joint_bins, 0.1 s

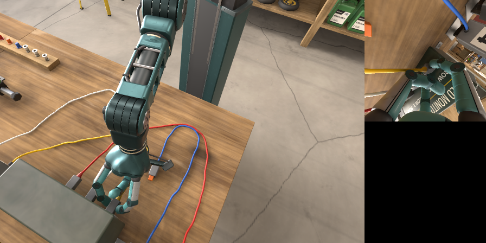R joints -30 30 56 -1 -80 13, 587 266 922, 68 22 -70, 67 21 71, 27, tips 0 29 106, 17 10 150, -15 9 149. Torso joints 835. Base. Camera 582 430 1455, -43 -32 -84, -67 74 6

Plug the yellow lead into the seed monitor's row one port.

128 128 127 128 128 128 79 128 128 128 128 128 127 127 128 127 128 128 128 128
